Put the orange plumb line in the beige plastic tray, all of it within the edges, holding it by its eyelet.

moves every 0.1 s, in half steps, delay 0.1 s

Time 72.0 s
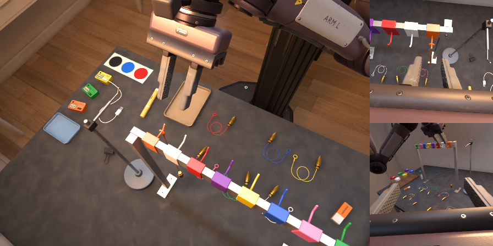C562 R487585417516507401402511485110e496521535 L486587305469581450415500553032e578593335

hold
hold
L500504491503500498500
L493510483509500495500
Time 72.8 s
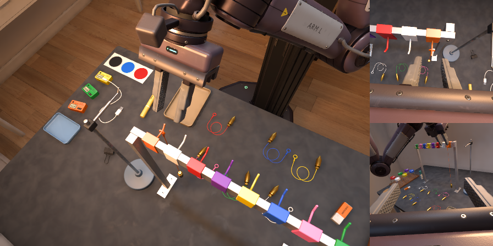C562 R486585417516507401402511485110e496521535 L483591300474587458415500553032e567597342

L494524481507500496500
L494518485505500497500
L498514488
L500508491
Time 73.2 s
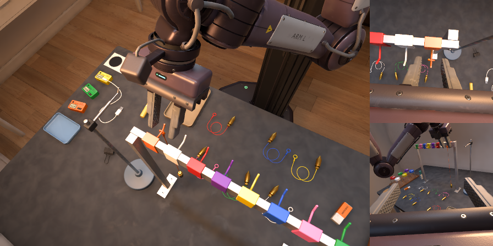C562 R487585417516507401402511485110e496521535 L481596296477590463415500553032e564597344

L501504497
L502500499
hold
L502498499500500500468
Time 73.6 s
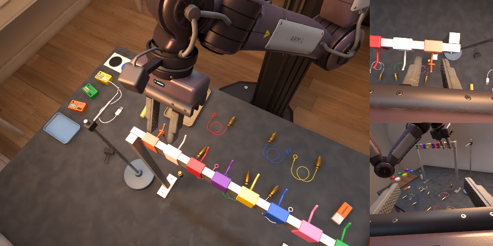C562 R487585417516507401402511485110e496521535 L481597295477590463415500553032e564597344

hold
hold
L504500500
hold
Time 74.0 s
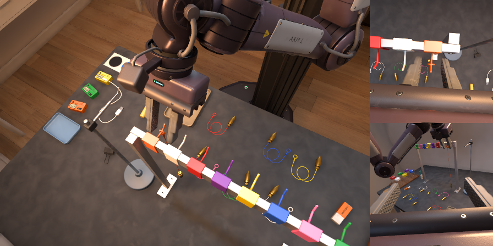C562 R486585417516507401402511485110e496521535 L480597295477590463415500553026e564597343

hold
hold
L502500499
hold
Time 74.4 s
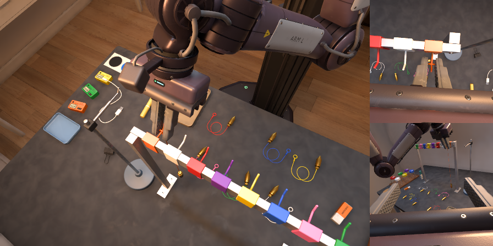C562 R487585417516507401402511485110e496521535 L481597295477590463415500553012e564597344

hold
hold
hold
L503500498
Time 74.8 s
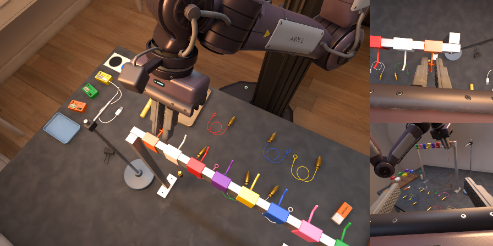C562 R487585417516507401402511485110e496521535 L481597295477590463415500553012e564597343

hold
hold
L504500500
hold
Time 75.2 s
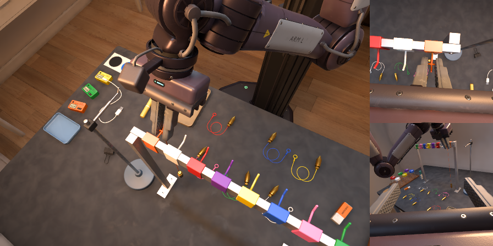C562 R486585417516507401402511485110e496521535 L481597295477590463415500553012e564597344

L505496502
L508492507
L510486510
L512482514
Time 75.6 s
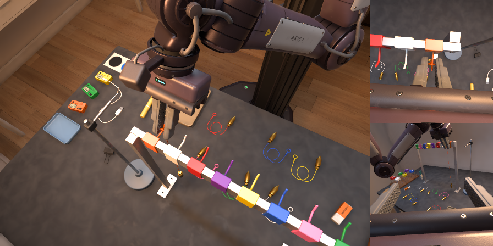C562 R486585417516507401402511485110e496521535 L482596296477590463415500553012e564597344

L513478518
L515478523
L516480532500504500500
L514484545500508500500
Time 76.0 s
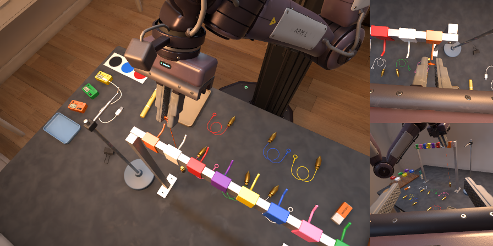C562 R487585417516507401402511485110e496521535 L484591301477590463416500554012e565597345

L511490553502512499500
L511492560502516499500
L507496565502520499500
L502500570502522499500
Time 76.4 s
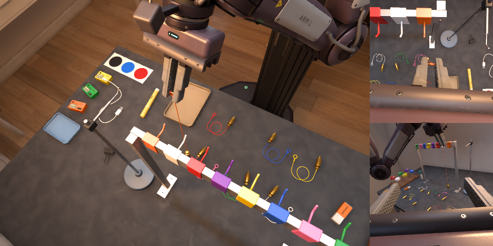C562 R487585417516507401402511485110e496521535 L486589314473590466422500562012e569598349

L497504573502522499500e514500508
L491506574502522499500e508498502
L484510573503522498500
L479512574503522498500
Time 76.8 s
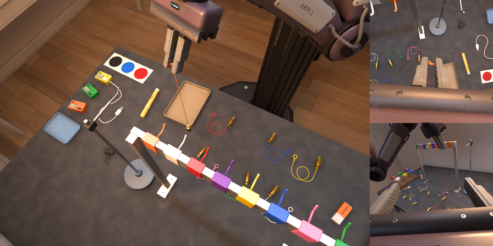C562 R487585417516507401402511485110e496521535 L484590330469591472434501575012e571598351

L478514567502524499500
L479516560502524499500
L480516550502522499500
L481516540502522499500
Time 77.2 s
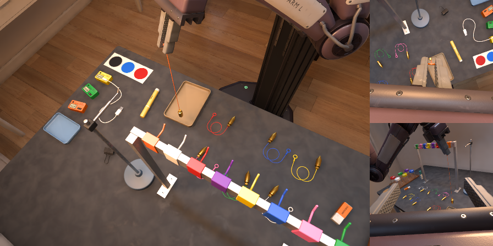C562 R486585417516507401402511485110e496521535 L479594345466592478448501585012e569598352

L484514529502520499500
L488510523503516501500
L490508519503512501500
L494506515500508500500
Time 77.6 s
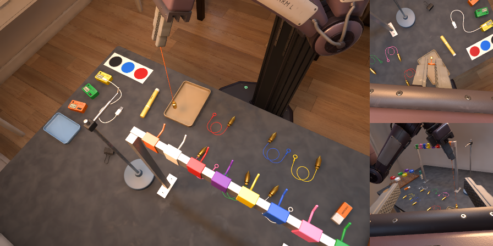C562 R486585417516507401402511485110e496521535 L475597352464592484460500592012e568599356

L497502506
hold
L503498498
hold
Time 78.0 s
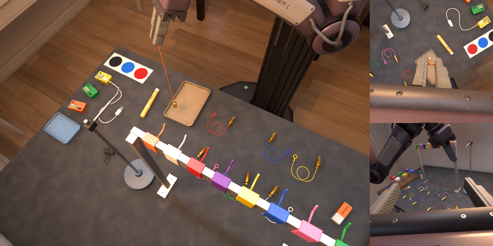C562 R486585417516507401402511485110e496521535 L474597353464592485462500593012e568599355

hold
hold
hold
hold
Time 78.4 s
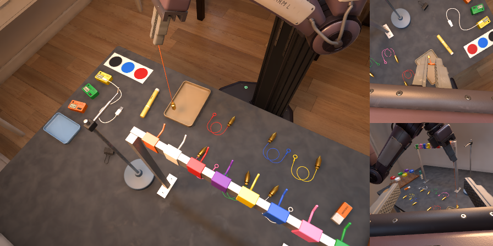C562 R487585417516507401402511485110e496521535 L474597353464592485462500593012e568599355

hold
hold
hold
hold
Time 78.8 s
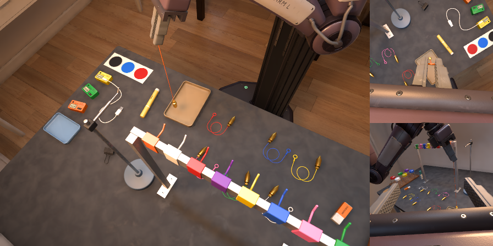C562 R486585417516507401402511485110e496521535 L474597353464592485462500593012e568599355

hold
hold
hold
hold
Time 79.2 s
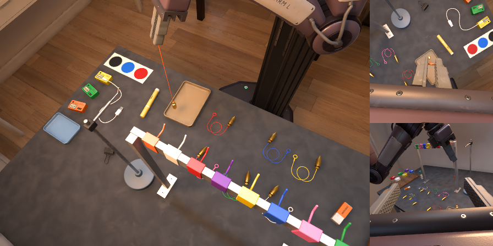C562 R486585417516507401402511485110e496521535 L474597353464592485462500593012e568599355

hold
hold
hold
hold
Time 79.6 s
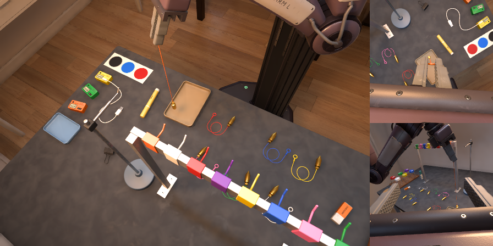C562 R486585417516507401402511485110e496521535 L474597353464592485462500593012e568599355

hold
hold
hold
hold
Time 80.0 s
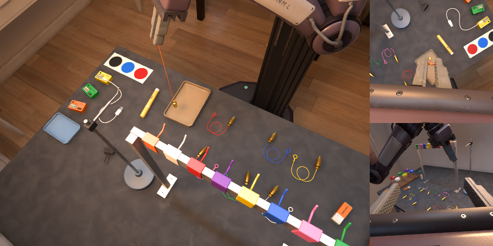C562 R486585417516507401402511485110e496521535 L474597353464592485462500593012e568599355

hold
hold
hold
hold
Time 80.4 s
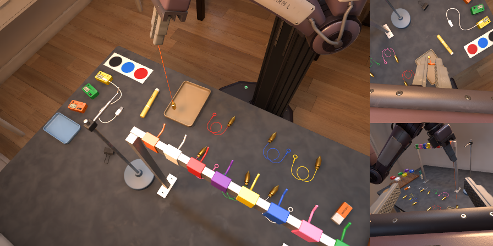C562 R486585417516507401402511485110e496521535 L474597353464592485462500593012e568599355

hold
hold
hold
hold
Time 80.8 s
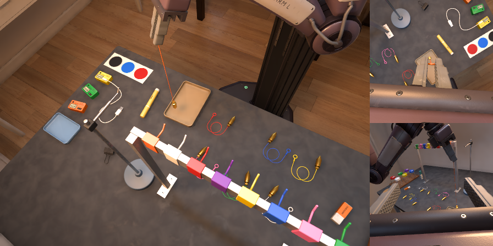C562 R486585417516507401402511485110e496521535 L474597353464592485462500593012e568599355

hold
hold
hold
hold
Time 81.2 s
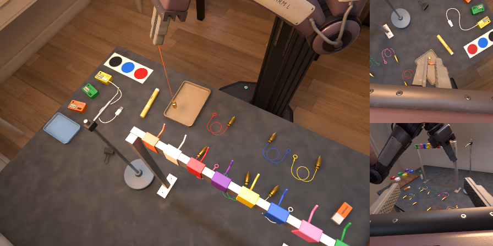C562 R486585417516507401402511485110e496521535 L474597353464592485462500593012e568599355

hold
hold
hold
hold
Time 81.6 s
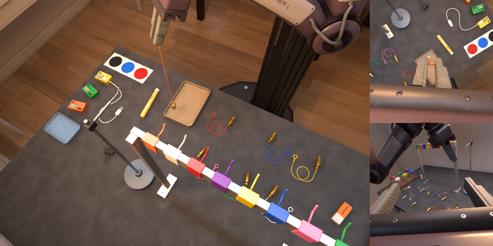C562 R486585417516507401402511485110e496521535 L474597353464592485462500593012e568599355

hold
hold
hold
hold
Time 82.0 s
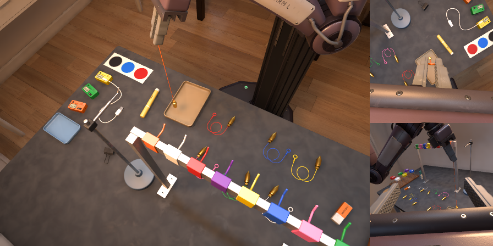C562 R486585417516507401402511485110e496521535 L474597353464592485462500593012e568599355

hold
hold
hold
hold
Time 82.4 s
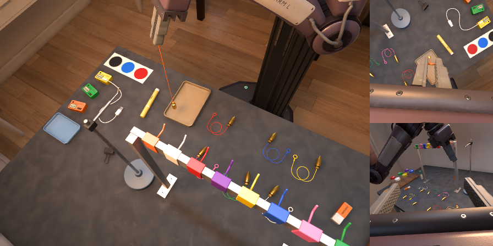C562 R486585417516507401402511485110e496521535 L474597353464592485462500593012e568599355

hold
hold
hold
hold
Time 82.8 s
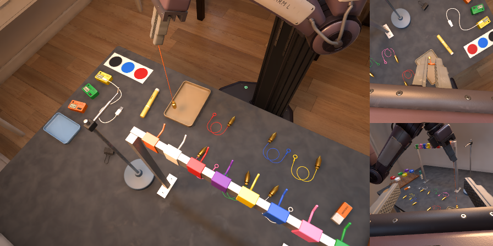C562 R486585417516507401402511485110e496521535 L474597353464592485462500593012e568599355

hold
hold
hold
L502516499
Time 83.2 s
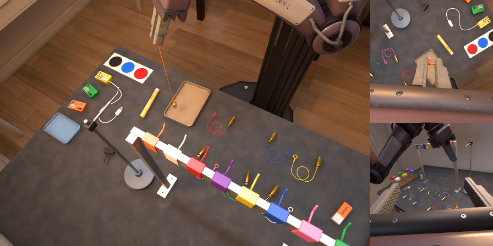C562 R486585417516507401402511485110e496521535 L474597353464592485462500593012e568599355

L503532501
L505532502
L509522504
L512514514
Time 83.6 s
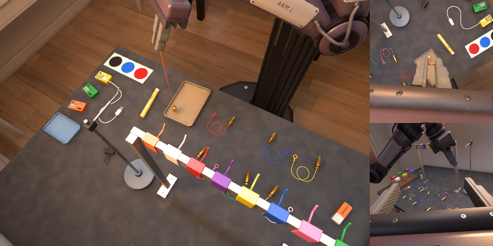C562 R486585417516507401402511485110e496521535 L474603354464592485462500593012e572598353

L515510523
L517510530
L519512533
L520520535
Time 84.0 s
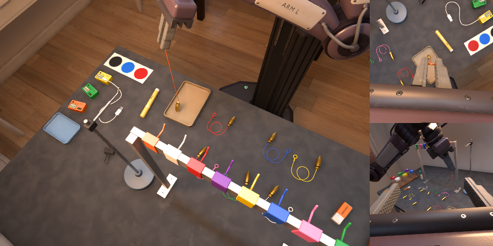C562 R486585417516507401402511485110e496521535 L477606359464592485462500593012e575597348

L519530533
L517542530
L517552527
L523558528
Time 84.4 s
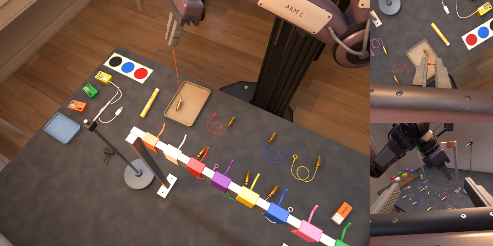C562 R487585417516507401402511485110e496521535 L481614367464592484462501593012e578594339

L534562527
L545564514
L550564495
L538562474
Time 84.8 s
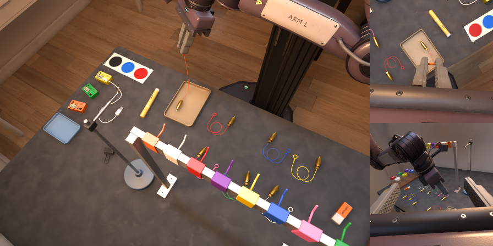C562 R486585417516507401402511485110e496521535 L488628371464592484462501592012e579587322

L520562454502502499500
L499564445
L485562444
L474560446e497498495
